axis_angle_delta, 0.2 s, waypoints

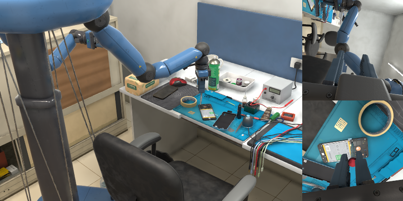R 396 -632 876, 0 0 -100, 96 27 0, 16. L 473 -112 1097, -35 -94 -1, -1 0 100, 35. Base. Camera -1325 -737 1774, 85 19 -49, 19 -98 -4

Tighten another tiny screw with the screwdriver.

right position: -0.2 0.0 -0.4; rotation: 0.01 -0.01 -1.00 26.5; gripper: 0.0
left position: 0.0 -0.1 0.0
base: 0.0 0.0 0.0
